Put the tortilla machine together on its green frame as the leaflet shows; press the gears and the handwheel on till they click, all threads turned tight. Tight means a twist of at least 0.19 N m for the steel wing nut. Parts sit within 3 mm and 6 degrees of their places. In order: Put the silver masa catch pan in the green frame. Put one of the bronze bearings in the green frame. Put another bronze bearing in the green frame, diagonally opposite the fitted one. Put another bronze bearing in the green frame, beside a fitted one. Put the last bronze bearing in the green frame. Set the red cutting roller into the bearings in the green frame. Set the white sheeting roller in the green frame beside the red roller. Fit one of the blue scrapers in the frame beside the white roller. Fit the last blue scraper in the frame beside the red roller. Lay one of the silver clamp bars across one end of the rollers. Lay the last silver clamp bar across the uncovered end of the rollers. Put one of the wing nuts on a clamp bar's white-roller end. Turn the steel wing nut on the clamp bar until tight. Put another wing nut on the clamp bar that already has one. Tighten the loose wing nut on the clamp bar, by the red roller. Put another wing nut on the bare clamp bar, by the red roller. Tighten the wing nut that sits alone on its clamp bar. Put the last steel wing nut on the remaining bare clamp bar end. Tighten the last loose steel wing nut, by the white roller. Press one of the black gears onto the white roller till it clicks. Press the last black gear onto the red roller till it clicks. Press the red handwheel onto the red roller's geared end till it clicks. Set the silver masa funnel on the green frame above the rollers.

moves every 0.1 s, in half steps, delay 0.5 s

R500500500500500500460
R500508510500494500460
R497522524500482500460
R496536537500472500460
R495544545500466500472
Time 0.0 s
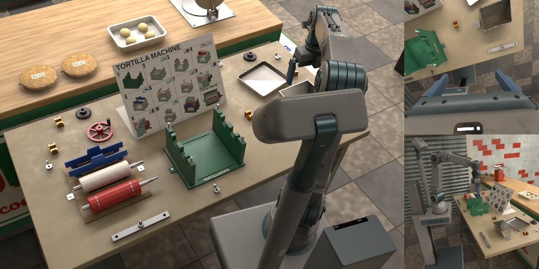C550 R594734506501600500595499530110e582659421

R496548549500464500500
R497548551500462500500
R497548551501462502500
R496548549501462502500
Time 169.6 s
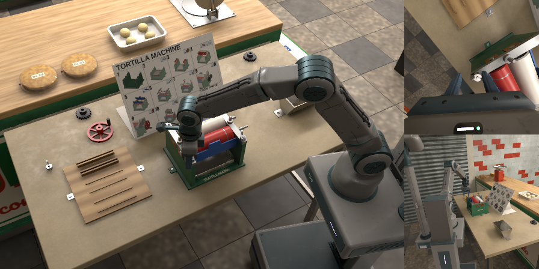C550 R502780457499600500498500600048e577679446

hold
R484504516
R471508528
R472518527
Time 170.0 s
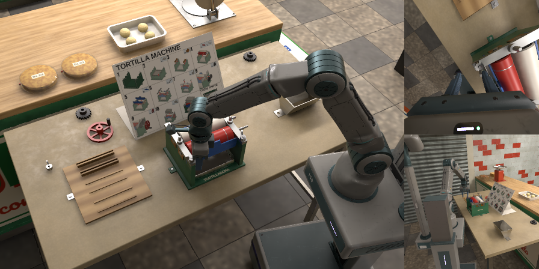C550 R508780456499600500492500600048e582675446

R483522514
R492514506
hold
hold
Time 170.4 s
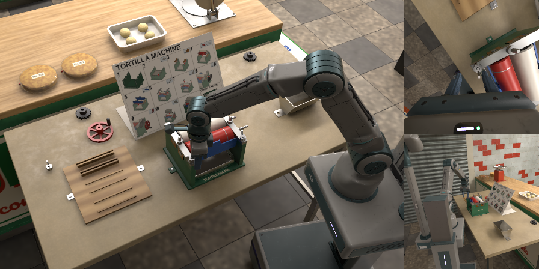C550 R506780458499600500492500600048e581675446

R502500499500500500460
R500500500500500500460
R500500500500500500473
hold
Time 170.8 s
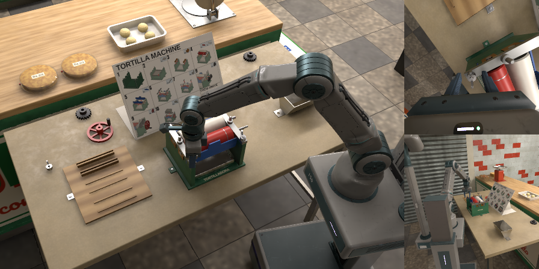C550 R503784461499600500492500600048e577679448

R501500502500506500500
R501500502500540500500
R501500502500578500500
R500500500500596500500
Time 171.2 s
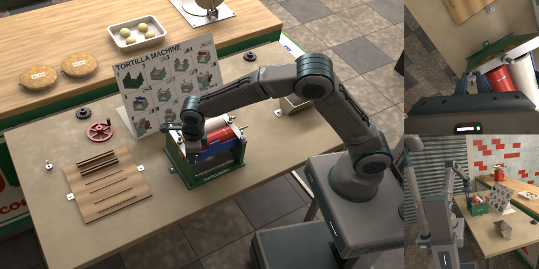C550 R503784461499600500492500600020e577679448

R500500500500600500500
R500500500500600500500e496506463
R500500500500600500500
R500500500500600500500
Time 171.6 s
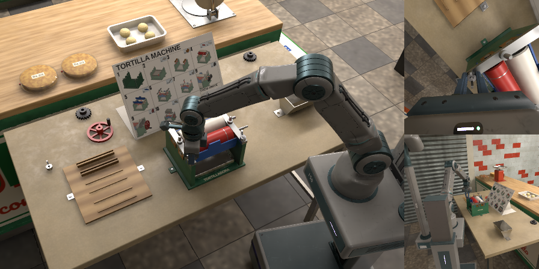C550 R503784461499600500512500599020e577679447

R500500500498594501500
R498500501498562501500
hold
hold
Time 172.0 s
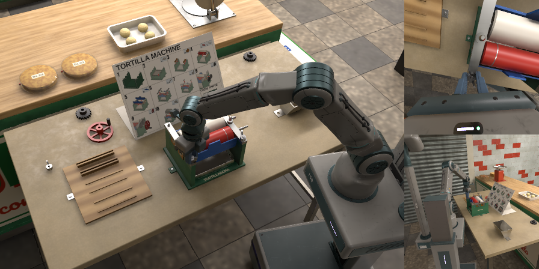C550 R503784461499600501575500566019e576680441

hold
R498500501498506501516
hold
hold
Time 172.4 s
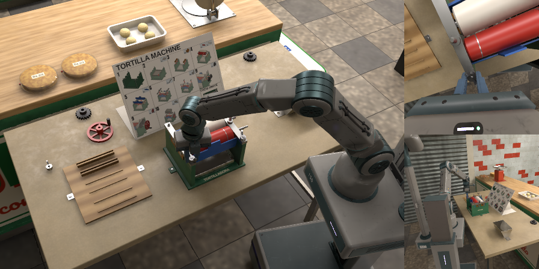C550 R503784461500600501598500521020e575681435

hold
hold
hold
R502482499
R502462499
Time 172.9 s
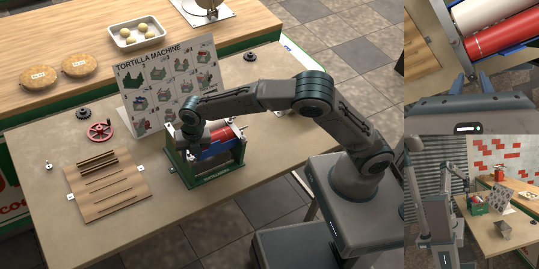C550 R503784461499600500598500519036e575681435

R500440500
R498432501
R498442501
R500458500
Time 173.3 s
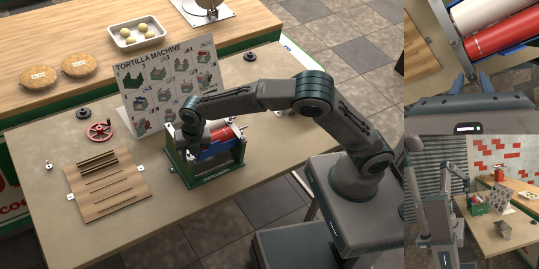C550 R503783461499600500598501518036e575681435

R500480500
hold
R500500500
hold
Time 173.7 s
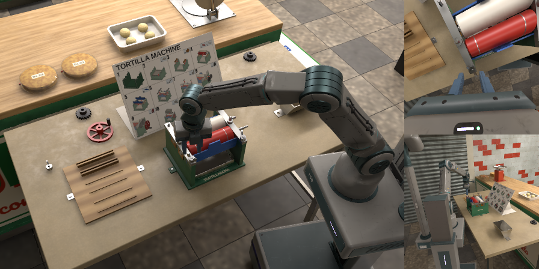C550 R503771461499600500598501518036e579678436

hold
B506500504
B517500511
R496502498 B529501521
B540501529
R498500497 B550502534
